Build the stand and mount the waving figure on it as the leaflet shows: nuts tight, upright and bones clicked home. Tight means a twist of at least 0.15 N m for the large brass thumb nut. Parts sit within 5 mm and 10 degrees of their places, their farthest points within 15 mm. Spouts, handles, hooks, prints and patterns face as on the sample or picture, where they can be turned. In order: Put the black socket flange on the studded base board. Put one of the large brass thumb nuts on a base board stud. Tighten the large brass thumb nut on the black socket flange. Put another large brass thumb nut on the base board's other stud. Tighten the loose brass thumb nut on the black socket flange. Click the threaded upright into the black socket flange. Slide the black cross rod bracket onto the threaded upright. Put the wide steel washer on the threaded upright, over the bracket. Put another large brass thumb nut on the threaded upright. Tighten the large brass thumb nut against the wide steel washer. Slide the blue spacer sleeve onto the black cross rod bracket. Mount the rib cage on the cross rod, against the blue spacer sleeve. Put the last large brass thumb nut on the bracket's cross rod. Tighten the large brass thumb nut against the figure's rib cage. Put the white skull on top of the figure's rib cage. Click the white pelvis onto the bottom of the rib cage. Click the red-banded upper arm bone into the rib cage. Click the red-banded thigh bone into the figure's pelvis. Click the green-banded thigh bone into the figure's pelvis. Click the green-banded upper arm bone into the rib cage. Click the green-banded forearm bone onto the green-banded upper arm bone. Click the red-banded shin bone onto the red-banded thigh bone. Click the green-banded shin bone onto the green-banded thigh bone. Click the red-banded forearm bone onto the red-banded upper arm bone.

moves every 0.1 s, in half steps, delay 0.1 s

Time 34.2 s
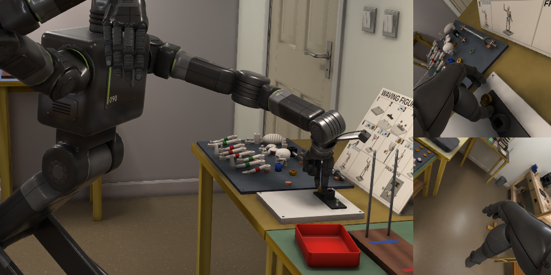C514 R465544550500600500510500401096t515488623i521606624m504606625r487607622l472604602e393533566 L579645690500600500499500400050t515486624i524421626m507421625r490460566l478461559e529584723

L498498500t500499500i500501500
L498498490t500498500
L498498480t501490499i500505499m500504499r500500499l501500499
L499498484t502477495i499511498m499511497r500500497l501500498
Lt503464489i498519496m499519495l501500497
Lt504464485i498520495m499520494r500500497
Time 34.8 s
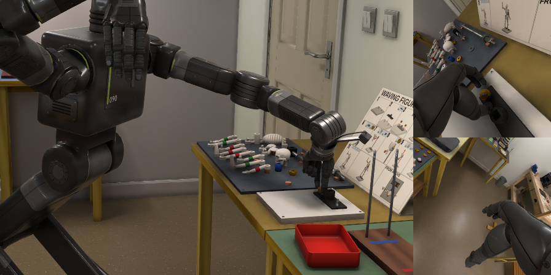C514 R465545550500600500510500401096t515488623i521606624m504606625r487607622l472604602e393533566 L579645686500600500498500400026t516470622i523430624m506429623r490460564l479461558e528584719

Lt503470487i499517496m500515496r500500497l500500498
Lt504470486i498518495m500513496r500500497l500500498
Lt504468485i498518494m500514495r500500497l500499498
Lt504465483i497519493m499516494r500499497l501499498
Lt505465482l500499498
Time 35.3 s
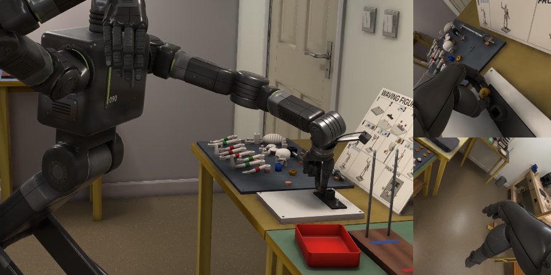C514 R465544550500600500510500401096t515488623i521606624m504606625r487607622l472604602e393533566 L579645686500600500498500400016t516467622i524436624m506437623r490460560l479460554e528584719

hold
Lm501514494r500499498l500499498
hold
hold
L502502510500514500500r499499499
L503502512502528500500
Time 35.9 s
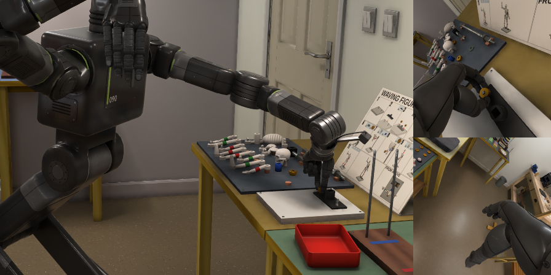C514 R465545550500600500510500401096t515488623i521606624m504606625r487607622l472604602e393533566 L579645686500600500497500400015t516467623i523435624m506437623r490458557l479458551e528584720

L503502512502536500500
L502502510500538502500e511494541
L502502510500540500500e511492541
L504502509500540500500
L504502509500540500500
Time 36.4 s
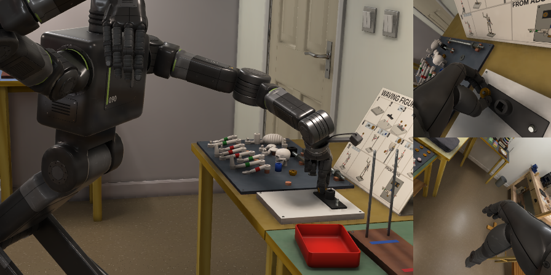C514 R465544550500600500510500401096t515488623i521606624m504606625r487607622l472604602e393532566 L578645686500600500465500406015t520467623i523436624m506439623r490458556l478458551e530583730

L504502507502536500500t499464482i498519494m500511495r500499499
L506502507502528500500
L506502507500520500500t496464482
L506502507500516500500
L506502507500514500500
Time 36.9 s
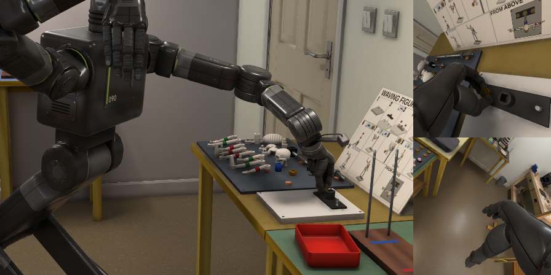C514 R465544550500600500510500401096t515488623i521606624m504606625r487607622l472604602e393533566 L578645686499600500443500418014t522467623i522435625m506440623r490457556l478458551e531582736

L506502507500514498500
L506502507500514498500t494465482
L506502507500514500500
L506502507500512500500
L500500502500496500500
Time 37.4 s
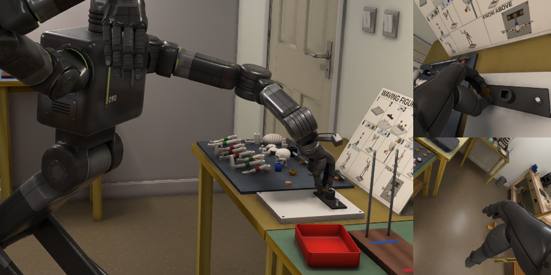C514 R465544550500600500510500401096t515488623i521606624m504606625r487607622l472604602e393533566 L578645687500600500433500425014t522467623i522435625m506440623r490457556l478458551e532582740

Lt493465482
hold
hold
Lt493465482i499520492m500512494
L503500503500508500500
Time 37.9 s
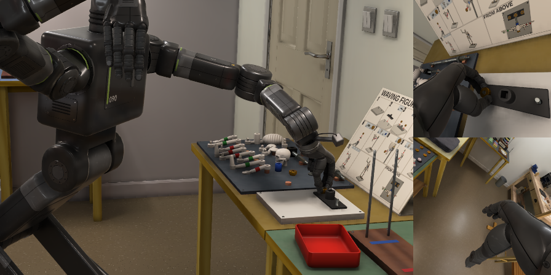C514 R465545550500600500510500401096t515488623i521606624m504606625r487607622l472604602e393533566 L578645686500600500436500423014t520466623i523435625m506439623r490457556l478458551e532582738

L505502503500524498500
L507502505500536498500
L505502505500540498500t493466482i498518493
L505502503500532500500
L505502503500518500500
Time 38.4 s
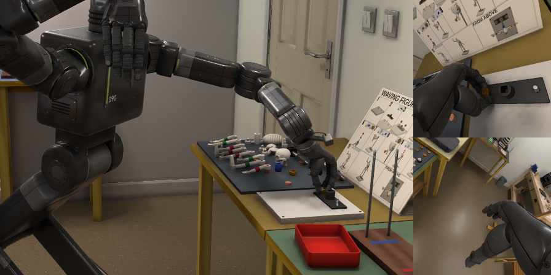C514 R465544550500600500510500401096t515488623i521606624m504606625r487607622l472604602e393533566 L578645686500600500419500441014t519467623i525436625m506439623r490457556l478458551e532582745

hold
hold
Lt492465482i496516495
L500500502500500500500
hold
hold
